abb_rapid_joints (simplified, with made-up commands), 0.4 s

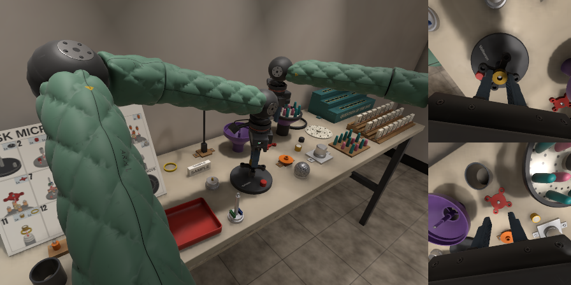R joints 107 40 -104 84 -77 88 -141, 897 -255 124, 0 0 -100, 6 -100 0, 33. L joints 116 17 -114 102 112 -71 147, 707 -88 85, 0 0 -100, 94 -34 0, 27. Torso joints 464. Camera 104 273 587, 80 -28 -54, -31 -95 4
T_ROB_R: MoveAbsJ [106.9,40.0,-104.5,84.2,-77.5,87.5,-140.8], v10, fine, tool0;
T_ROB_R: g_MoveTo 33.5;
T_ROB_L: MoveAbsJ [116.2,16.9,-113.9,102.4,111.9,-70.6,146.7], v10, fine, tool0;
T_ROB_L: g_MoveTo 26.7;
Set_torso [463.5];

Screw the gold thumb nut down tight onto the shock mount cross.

T_ROB_L: MoveAbsJ [111.8,18.6,-108.7,102.7,107.6,-75.0,97.3], v60, fine, tool0;
T_ROB_L: g_MoveTo 0.3;
